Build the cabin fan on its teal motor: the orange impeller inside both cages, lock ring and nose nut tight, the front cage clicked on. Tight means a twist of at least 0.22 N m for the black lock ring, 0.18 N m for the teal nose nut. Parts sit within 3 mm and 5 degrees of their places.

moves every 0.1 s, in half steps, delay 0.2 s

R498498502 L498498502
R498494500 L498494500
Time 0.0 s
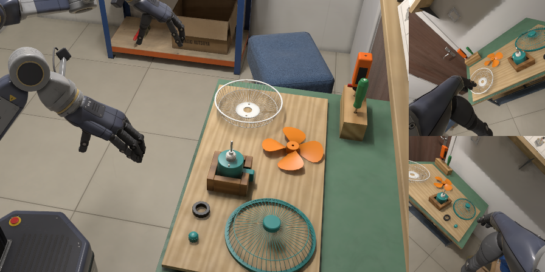C544 R452675421500600500600500496096t515488623i521606624m504606625r487607622l472604602e381669377 L468688541500600500400500504096t515512623i521394624m504394625r487393622l472396602e402680594

R498480500e502482500 L498480500e502482498
R498462502e504466503 L498462500e502466498
R496452501e504456503 L496452501e502456498
R496456501e502460502 L496456501e502460498
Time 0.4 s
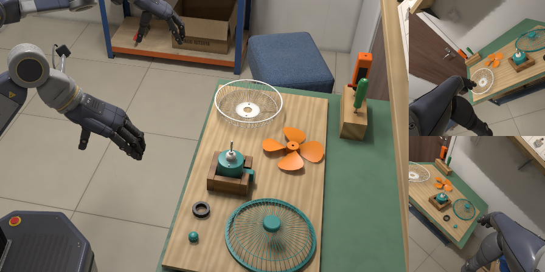C544 R452670421500600500600500496096t515488623i521606624m504606625r487607622l472604602e381665377 L468683541500600500400500504096t515512623i521394624m504394625r487393622l472396602e402676594

R498462500e502466500 L498462502e500466498
R498470500e500468500 L498470500e498468500
R498484502e498478500 L498484500e498478502
hold
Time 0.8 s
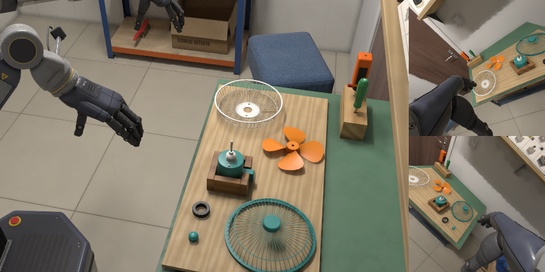C544 R452662421500600500600500496096t515488623i521606624m504606625r487607622l472604602e381657377 L468675541500600500400500504096t515512623i521394624m504394625r487393622l472396602e402667594

hold
R498496500
hold
hold
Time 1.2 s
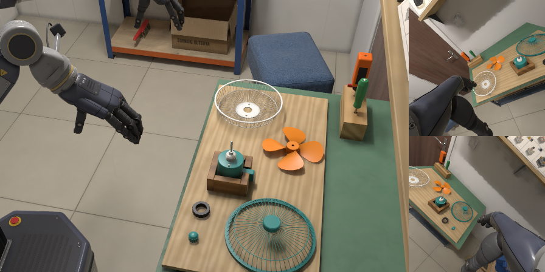C544 R452661421500600500600500496096t515488623i521606624m504606625r487607622l472604602e380656377 L468674541500600500400500504096t515512623i521394624m504394625r487393622l472396602e402667594

hold
Ri501500500r500487501l500497502
Ri502500500m501500500r500460494l502476507
Ri502500500m502500500r502439468l506444494
Rm502500500r503449451l507439465
Rr502475457l504462454
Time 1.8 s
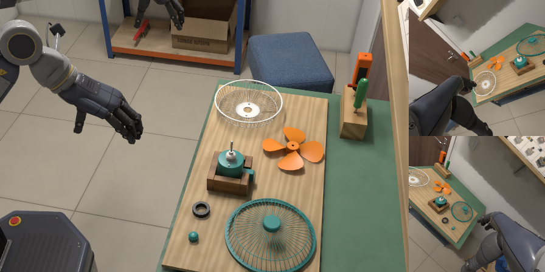C544 R452661421500600500600500496096t515488623i522605624m504606625r487578620l473589608e380656377 L468674541500600500400500504096t515512623i521394624m504394625r487393622l472396602e402667594

Rr501495478l501491465
Rl500500488
Rr500501495l501501495
Rr500501495 B503501499
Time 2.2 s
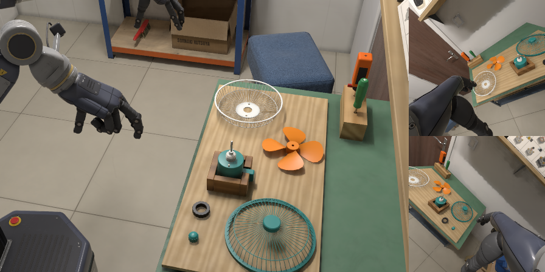C544 R452661421500600500600500496096t515488623i523606624m506606625r490539571l478538563e380656377 L468674541500600500400500504096t515512623i521394624m504394625r487393622l472396602e402667594

Rr500500498 B509503496
Rr500500499 B518506493
B526508490
B534510488
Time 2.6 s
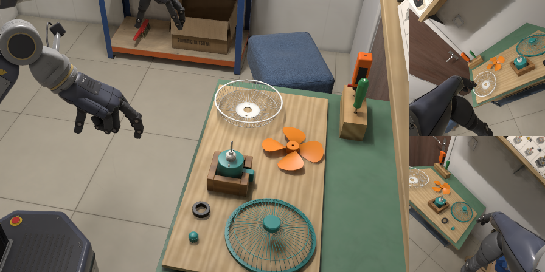C544 R453661420500600500600500495096t515488623i523606624m506606625r490540567l479539560e383656377 L470674541500600500400500505096t515512623i521394624m504394625r487393622l472396602e407667594

B540513485
B545514483
B548515481
B550516481
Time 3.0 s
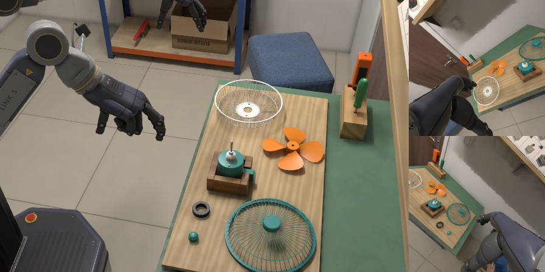C544 R467661419500600500600500491096t515488623i523606624m506606625r490540567l479539560e396656379 L489674539500600500400500509096t515512623i521394624m504394625r487393622l472396602e429667595

B552516480
L498498502 B552515480
B549515481
B545514483
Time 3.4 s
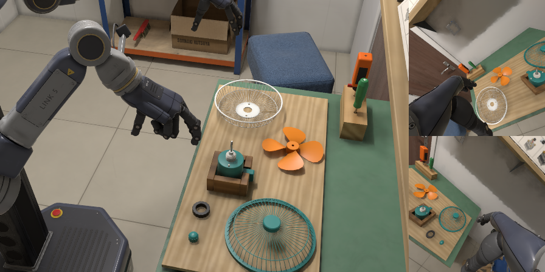C544 R485661417500600500599500485096t515488623i523606624m506606625r490540567l479539560e411656381 L514674535500600500401500515096t515512623i521394624m504394625r487393622l472396602e458667594

B541513484
B536511486
B529509489
B521507492
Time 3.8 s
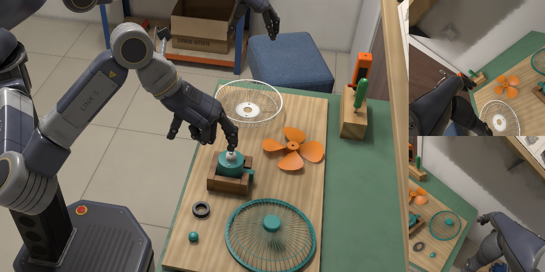C544 R501661413500600500598500480096t515488623i523606624m506606625r490540567l479539560e424656381 L537674530500600500402500520096t515512623i521394624m504394625r487393622l472396602e482667592

B512504495
hold
hold
hold
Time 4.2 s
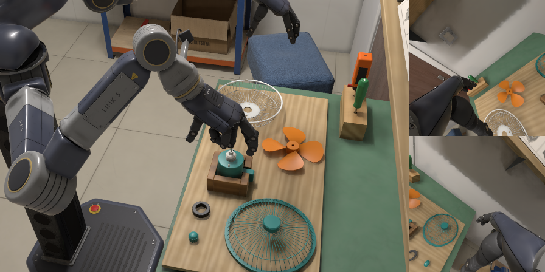C544 R508661412500600500597500478096t515488623i523606624m506606625r490540567l479539560e428656381 L546675527499600500403499522096t515512623i521394624m504394625r487393622l472396602e489667591

hold
hold
hold
hold
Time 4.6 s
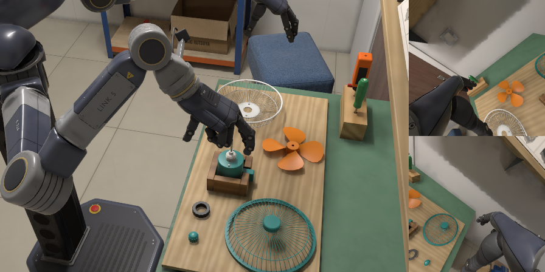C544 R506661411500600500597500478096t515488623i523606624m506606625r490540567l479539560e429656381 L544674527500600500403500522096t515512623i521394624m504394625r487393622l472396602e489667591

hold
R495500503t500501500i501498501m500499500 L495500503t500499500i500501500m500501500r500501500
R495514507500498500500t500509501i500488501m500491500 L492510511496504497500t500491501i500509501m500509500r500509500l500507504
R495532513500496500500t500512501i500486501m500488500 L490526521495510493500t500489501i500513501m500512500r500512500l500509505
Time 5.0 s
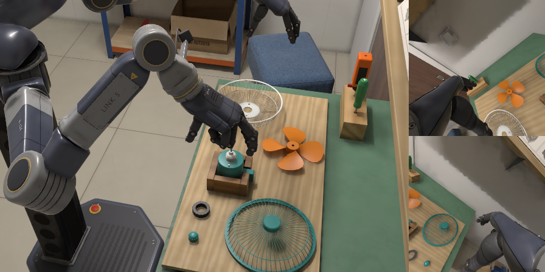C544 R507661411500600500597500478096t515488623i523606624m506606625r490540567l479539560e429656381 L545674527500600500403500522096t515512623i521394624m504394625r487393622l472396602e489667591

R494552523500494500500t500514501i500488500m500488500 L485542536492516490500t500485501i500514501m500512500r500512500l500509504
R490568531500492500500t500510501i500490500m500488500 L479556549488522488500t500487500i500512500m500512500r500512500l501510504
R487580536500490500500t500507500i500496500m500489500e483554503 L473564556487524485500t500488500i500511500m500512500r500512500l501508502
R487586538500488500500t500506500i500496500m500495500e479558504 L471568558487526483500t500487500i500511500m500512500r500512500l500513502
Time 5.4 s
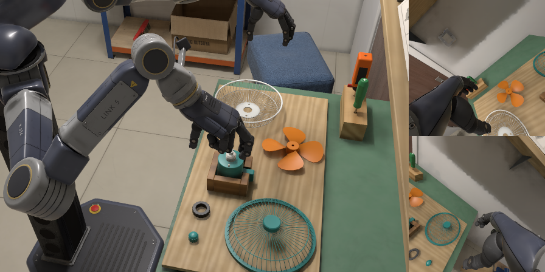C544 R506670415500600500598500481076t515501624i523590626m506593625r490540567l479539560e427664382 L543682532505600495405507531075t515498624i521409626m504407625r488406622l472406607e479680600

R487590536500488500500t500499500m500498500r500500499e480560508 L471570558485528483500t500488500i500512500m500512500r500512500l500513500
R489590537500490500500t501513500i500490500m500491499r500500498l500501498e483560513 L473572558485528483500t500490500i500511500m500512500r500512500l500511500
R489590537500490498500t500503500i500499500m500498500r500500499l500501500e479560516 L475572556485526483500t500492500i500506500m500505500r500505500l500504500
R489590537500488498500t501518498i500493499m500492498r500500498l500500498e476558518 L475572558485526483500t500498500i500504500m500505500r500505500l500504500
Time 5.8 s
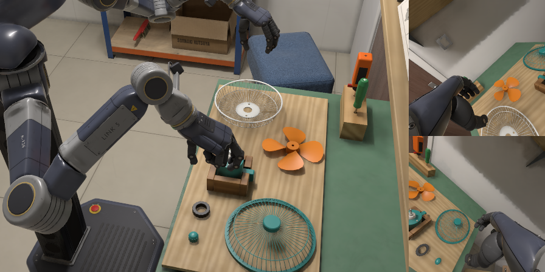C544 R503690423499600500599501490064t515507625i523585626m506586625r490540566l479539560e422677383 L537697545516597482415523548045t515483624i521424626m504422625r488422622l473421609e454702604

R489590539500488500500t499496499i500504499m500504500r500500501l500500501e478556520 L473572558487528481500t500497500m500503500l500503500
R487590538500490500500i500503500e476554522 L473572558487528481500t500494499i500506499
R487590536500490500500e473550523 L475572558487528483500t500498500i500501500
R489590537500488500500e473548525 L475572558487528483500i500499500
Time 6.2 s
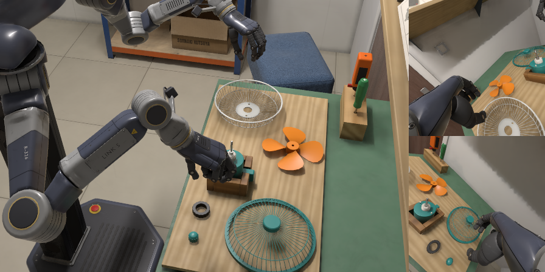C544 R501710432500600500600500498050t515516624i523581625m506581624r490540565l479539559e417690388 L532713557524591467431540560034t515478624i521430626m504429625r488428622l473426609e435715596

R489590537500488498500e472546527 L475572558487528483500
R489588537500490498500e475542526 L477572559487528483500
R488580532500490500500 L477564555489526484500t500501500
R489568528500492500500 L481556545490522486500
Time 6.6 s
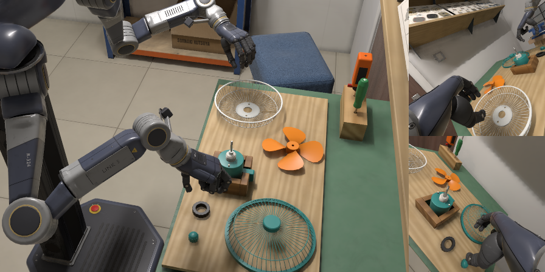C544 R499731440500600500600500507059t514510624i523584625m506584625r490540566l478539560e410700393 L526729569527583452451555567031t515476624i521430625m504429625r488429622l473427609e431717593

R492550519500494500500 L486542532494516491500
R495532513 L490524521497510493500
R497514506 L494510509
hold
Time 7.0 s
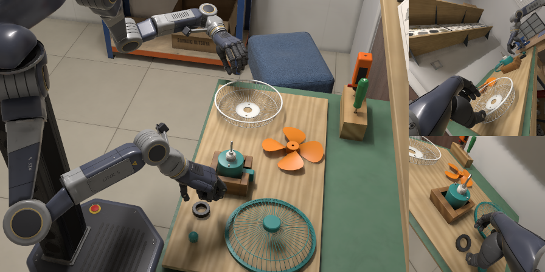C544 R498744445500600500599500513059t514510624i523584625m506584625r490540566l478539560e408705397 L523740578527577442466564569032t515477624i521430625m504429625r488429622l473427609e435715596

L498500500
L498500500500500500500
hold
R498500500 L498498500
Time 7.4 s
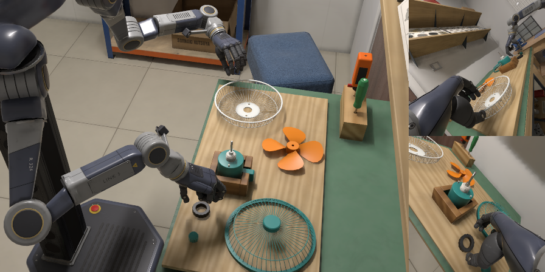C544 R497745446500600500599500513059t514510624i523584625m506584625r490540566l478539560e408705397 L523741578527576442468564569032t515477624i521430625m504429625r488429622l473427609e435715596

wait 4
R496498499
L496498499
hold
hold
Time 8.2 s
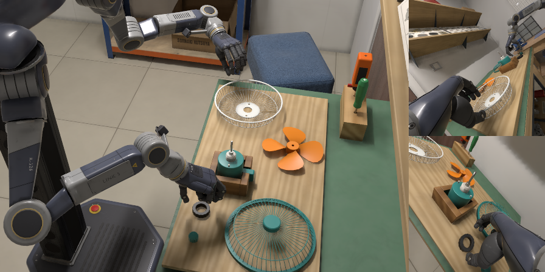C544 R497745446500600500599500513059t514510624i523584625m506584625r490540566l478539560e407705397 L523741578527576442468565569032t515477624i521430625m504429625r488429622l473427609e435715596

hold
R498512498 L501514494
R498528498 L503530486
R498536500 L505540483
R498540500500498500500t501506501i500496500m500496501 L505542483t500496500i500505500m500504500r500504500l500504500e511500498
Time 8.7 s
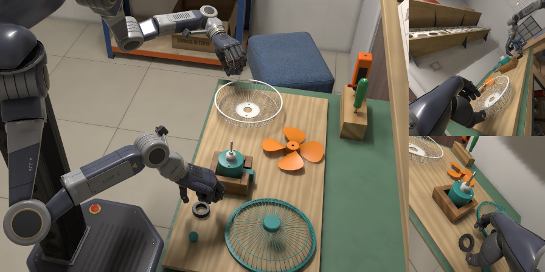C544 R497747446500600500599500513059t514510624i523584625m506584625r490540566l478539560e406706398 L523743578527576442468565569032t515477624i521430625m504429625r488429622l473427609e436716595

R498534500t501513501i500488500m500488501 L505536487t500495500m500505500r500505500l500505500
R498526500t500512500i500488500m500488500 L504528489t500495500i500505500m500505500r500505500l500505500
R498514500t500504499i500498499m500498499 L501516492t500495500i500506500m500505500r500505500l500505500
Rt501517496i499494498m500494497r500500498l500500498 Lt500496500i500505500m500505500r500505500l500505500
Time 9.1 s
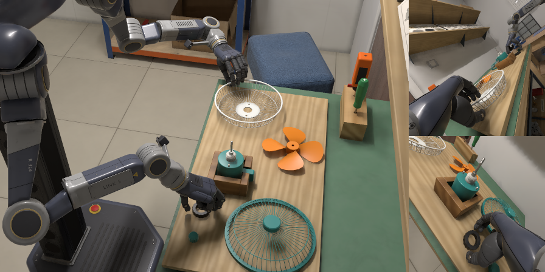C544 R497755446500600500599500513044t515518625i524577626m506577626r490540566l478539560e405708400 L524752574527576442468565569025t515473624i521434626m504433625r488433622l472431609e438716594

Rt503532490i499487497m500487495r500500497 Lt500496500i500506500m500505500r500505500l500500499
Rt504539486i498481496m500482494l501500497 Lt500496500i500506500m500505500r500505500l500498500
Rr500500497 Lt500496500i500506500m500505500r500505500
Rt503538486i498480496m499480494r500500497l501501498 Lt500496500i500506500m500505500r500505500
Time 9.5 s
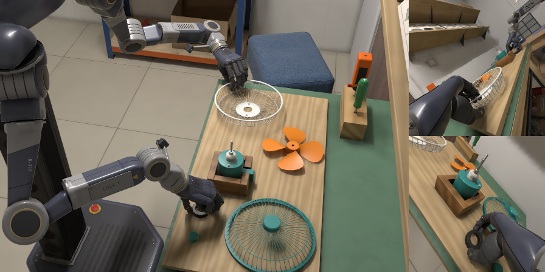C544 R497757446500600500599500513040t516521624i524575625m506576624r490540564l478539558e405708400 L525753574527576442468565569013t515468624i521440626m504439625r488439622l472434609e438716594

Rr500500497l501501498 Lt500495500i500506500m500505500r500503500
Ri498480495r500500497l500500498 Lt500495500m500505500r500500499
Rt503536487i498482495m500482494r500500497l500500498 Lt500495500m500505500
Rt503533489i498484496m500484495l500500498 Lt500494498i500507498m500502499r500501500l500501500
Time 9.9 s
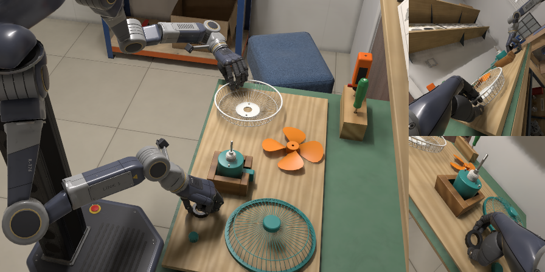C544 R497756446500600500599500513039t515521624i524574625m506575625r490540561l479540555e405708400 L525753574527576442468565569002t515463625i521447626m504445626r488443622l472432609e438716594

Rt503531490i498485497m500485496r500501498l500501498 Lt502478491i499515494m500505497r500502500
Rt502530491i498486497m500486496r500501498l500501498 Lt504465481i498521490m501508494r500504499l500502500
Rt502529491 Lt506462478i497522489m501510494r501505498l500503500
Rt502528492i498487497r500501499l500501499 Lt506462478m501511494
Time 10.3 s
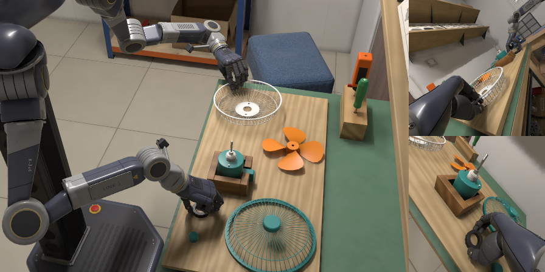C544 R497756446500600500599500513039t515521624i524574625m506575625r490540558l478541552e405708400 L525753574527577442468564569000t515461624i522450626m504447625r487443622l472433609e438716594

Rm500487496 Lt506464479i497524488l500503500
Rr499501499
R498498498r499501499 L498496500r500502499l500503499
R498484498t502530491i499485497m500486496r500502499e506492491 L498486500
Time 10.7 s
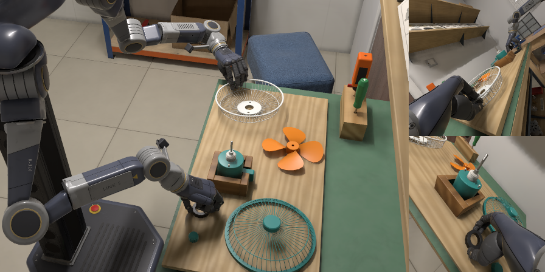C544 R497756446500600500599500513040t515520624i523575625m506575625r490541557l478542551e405708400 L525753574527577442468564569000t515459624i521449626m506448625r488446621l472436609e438716594

R499466494t503532490i499484497m500485496e507484485 L498472500
R496446477500496498500m500484496e501470472 L497458495
R494434454500490498500 L494448491
R493428440500486500500t502530491i498486497 L490440476500502500500
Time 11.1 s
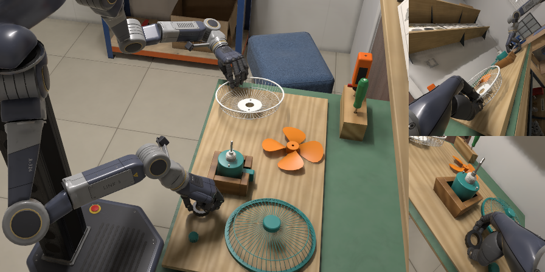C544 R497751445500600500599500514039t516521624i524574625m506576625r490543556l478542551e405704396 L525749574527577442468564570000t516460624i522449626m506448625r488446620l472439608e437716594

R494424434500486500500t502528491i498487497m499485495 L487434459
R494422434500486500500t502527493i498488498m499486496 L486428446500502500500
R494422434500484500500t502525493 L484422442e482508488
R494422434500484500500m500487496 L483420440500502498500e487506493
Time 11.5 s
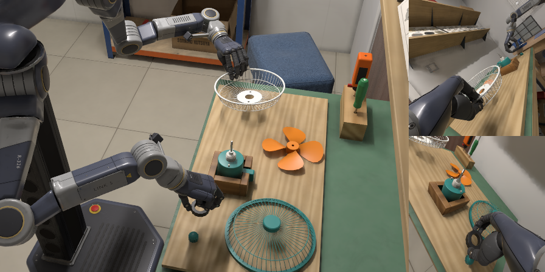C544 R497735431501600500597500524039t515521624i524574625m506576625r490543556l478542551e402691387 L523736567526577442468564570000t516460624i522449626m506448625r488446620l472439608e433718591

R494424434502486500500i498489497 L481420437e493506493
R495430440502488500500 L480426431500502500500
R496438448500490500500 L480436425
R495456462500492502500t502527493i498487498m500486496 L475452416498502500500
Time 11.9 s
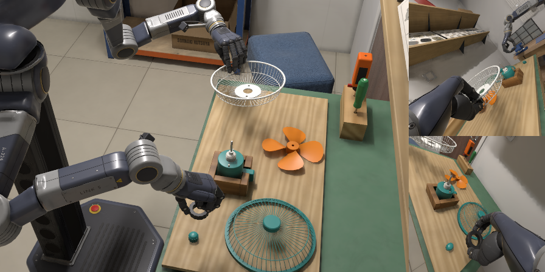C544 R496718416501600500594499535039t515521624i524574625m506576625r490543556l478542551e399680381 L520718553526578443469563572000t516460624i522449626m506448625r488446620l472439608e431720589

R496472477500494502500t502529491i498486497m500485495 L474464410500504498500
R498486489t502530491 L475478406e499510475
Rt502529491 L473490403500502498500e495512471
R498498502 L473496405500502498500e496514467
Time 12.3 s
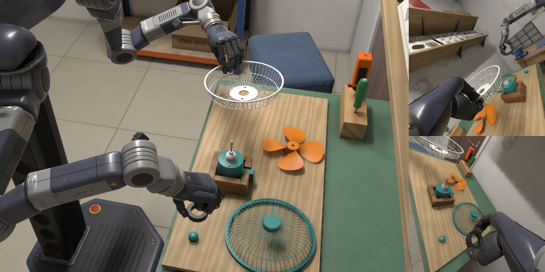C544 R495710409500600500592500540039t515521624i523574625m506576625r490543556l478542551e399676380 L515709534525579443471562573000t516460624i522449626m506448625r488446620l472439608e431722584

Rm500485496 L474498410500504500500
L478498421
L480500431500502498500
L482500444
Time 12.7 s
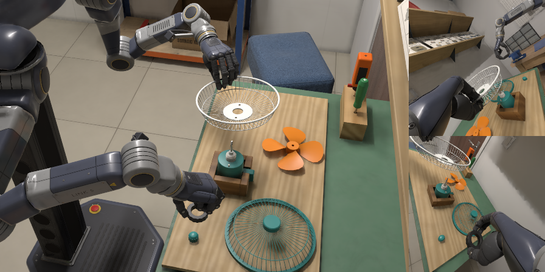C544 R495710409500600500592500540039t515521624i523574625m506575625r490543556l478542551e399676380 L510708513523579444472561574000t516460624i522449626m506448625r488446620l472439608e431725578

L486498455
L490498468
Rt502528492i499487497 L492498478
Lt507464479m499510495r500501500
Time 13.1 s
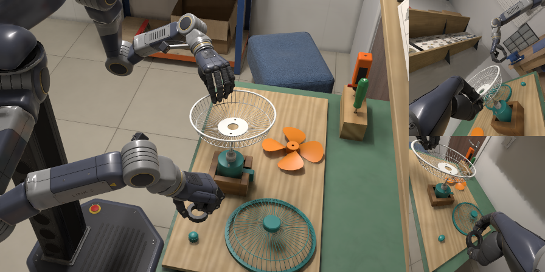C544 R495710409500600500592500540039t515521624i523574625m506576625r490543556l478542551e399676380 L507708500524580444473561575000t516460624i522449626m506448625r488446620l472439608e432725575

hold
hold
L498498502
hold
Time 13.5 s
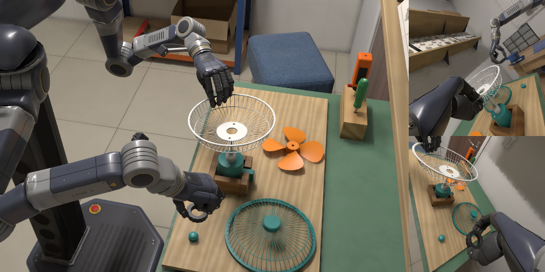C544 R495710409500600500592500540039t515521624i524574625m506576625r490543556l478542551e399676380 L507708498524579444473561575000t516460624i522449626m504448625r488446621l472439608e432726574

hold
Rt502527492i498488497m500486496
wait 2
Rt502528492i499487498
Rt502529491i499486497m500485495 L499500504
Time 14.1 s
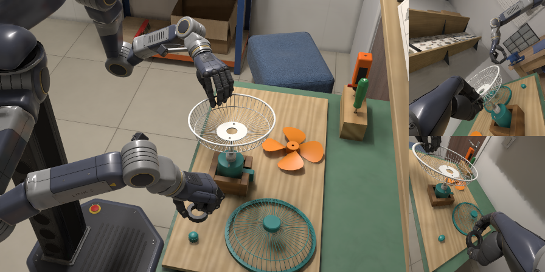C544 R495710409500600500592500540039t515521624i524574625m506576625r490543556l478542551e399676380 L507708498524579444473561575000t516460624i522449626m504448625r488446621l472439608e432726574

R499498504 L499500506
hold
hold
Rt502528492i498487497m500486496 Li496525487m501509495r500502499
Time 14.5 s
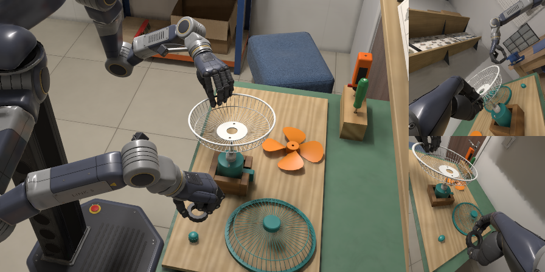C544 R496710409500600500592500540039t515521624i524574625m506575625r490543556l478542551e399676380 L507708499524579444473561575000t516460624i522449626m504448625r488446621l472439608e432726574

hold
L498498500502500500500
L498496500506500503500
L498496500507500505500
L500498498511498506500e536482533
L500512498507498505500
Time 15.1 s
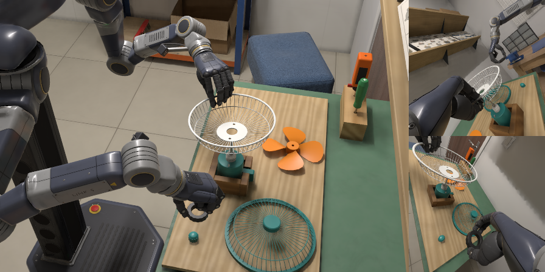C544 R496710409500600500592500540039t515521624i524574625m506575625r490543556l478542551e399676380 L507708498522581446472558577000t516460624i522449626m504448625r488446621l472439608e435724577

Rt501527492i498488497 L498536502498500500500
L495554505491500496500
L495556507491500496500
L497552506493500495500
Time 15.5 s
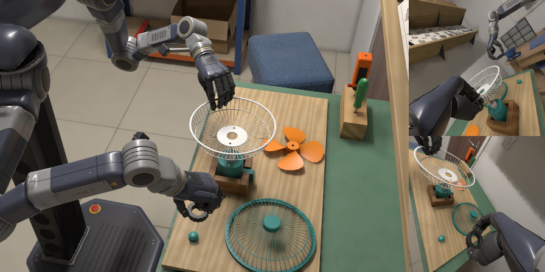C544 R496710409500600500592500540039t515521624i524574625m506575625r490543556l478542551e399676380 L507714498521583449470555578000t516460624i522449626m504448625r488446621l472439608e430726573

Rt502529491i498487497 L497548506493500495500
L497538504493500497500e466500392
L496526501e484496442
R497498504 L493518503498502500500
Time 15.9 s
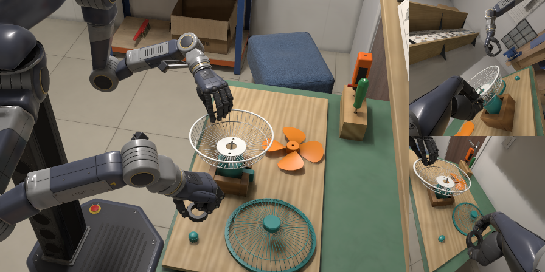C544 R495710409500600500592500540039t515521624i523574625m506576625r490543556l478542551e399676380 L507725499524579443472562573000t516460624i522449626m504448625r488446621l472439608e419728548

L497506506498500500500
hold
hold
hold
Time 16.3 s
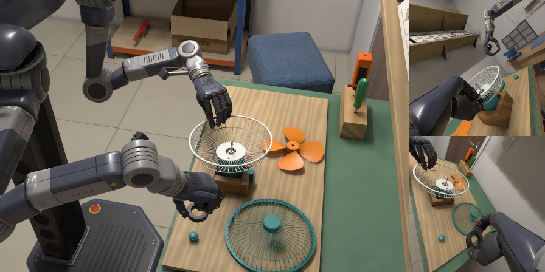C544 R495710409500600500592500540039t515521624i523574625m506576625r490543556l478542551e399676380 L506728499524578442472563573000t516460624i522449626m504448625r488446621l472439608e418728544

hold
L499502504
L499506504
L497508504
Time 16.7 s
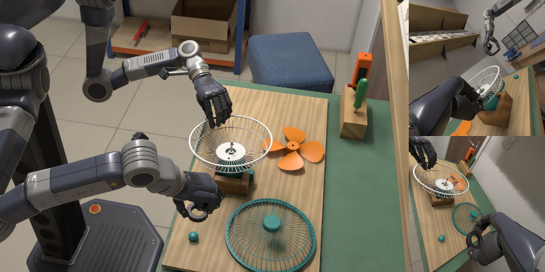C544 R495710409500600500592500540039t515521624i523574625m506576625r490543556l478542551e399676380 L506728499524578442472562573000t516460624i522449626m504448625r488446621l472439608e418728545

L498508502
L500504502500500500500
L500500500502500500500t506464479i496526486r500501500
L500498500
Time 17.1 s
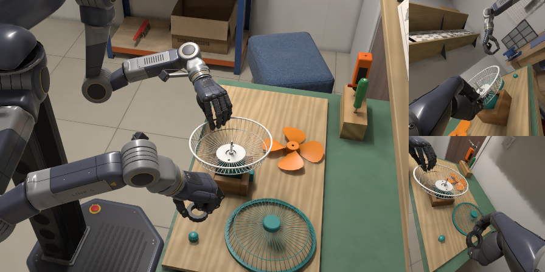C544 R495710409500600500592500540039t515521624i523574625m506576625r490543556l478542551e399676380 L507730499524578442472562573000t516460624i522449626m504448625r488446621l472439608e417728544

L498498498502500502500
L498498498507500503500
L500496500511500504500
L498498500509500504500
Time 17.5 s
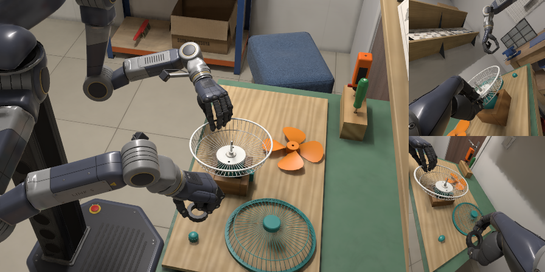C544 R495710409500600500592500540039t515521624i523574625m506576625r490543556l478542551e399676380 L507730498522581446471559576000t516460624i522449626m504448625r488446621l472439608e419728548

L498500500507500503500e513500539
L500502500e510500522
L500504502502500500500
hold
